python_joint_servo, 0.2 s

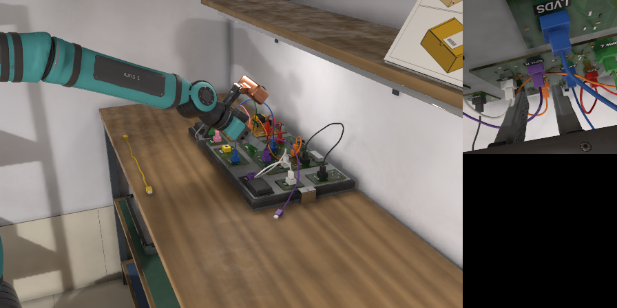R joints 11 -1 115 -27 19 35, 764 -165 88, 70 -28 -65, 39 92 1, 30. Base. Camera -136 -1010 616, 63 66 -41, 72 -69 -1
arm.servo_j([0.183, -0.023, 2.007, -0.477, 0.337, 0.602])
arm.gripper.move(0.030)
base.move(0.000, 0.000, 0.000)

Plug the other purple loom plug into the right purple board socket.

arm.servo_j([0.170, -0.115, 2.021, -0.451, 0.397, 0.556])
